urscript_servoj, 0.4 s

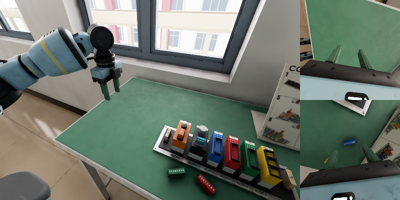R joints 127 54 -86 81 -89 98 -97, 580 -396 105, -1 0 -100, 83 55 -1, 74. L joints 125 55 -76 91 91 -105 -55, 550 359 147, 1 0 -100, 100 -1 1, 53. Torso joints 324. Base. Camera 219 37 439, 73 34 -60, 42 -91 0
servoj([2.2111, 0.9488, -1.5097, 1.4098, -1.5487, 1.7019, -1.6939]) # right
rq_move(83) # right
servoj([2.1731, 0.9604, -1.3237, 1.5828, 1.5900, -1.8413, -0.9521]) # left
rq_move(132) # left
set_torso([0.324])
set_base([0.000, 0.000, 0.0000])

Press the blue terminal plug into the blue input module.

servoj([2.1100, 0.9766, -1.5215, 1.4297, -1.5824, 1.5908, -1.6962]) # right
